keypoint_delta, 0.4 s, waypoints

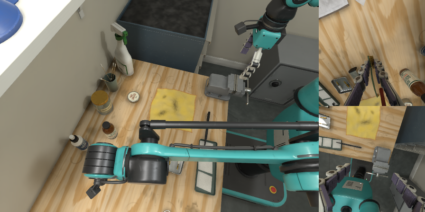R 323 437 412, 0 100 0, 26 0 97, 116. L -102 625 76, 2 100 6, -92 0 39, 15. Camera 1498, 4 88 47, 100 -4 0

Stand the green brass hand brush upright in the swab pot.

R500500500501500500501500500 L556396564438484498403495499
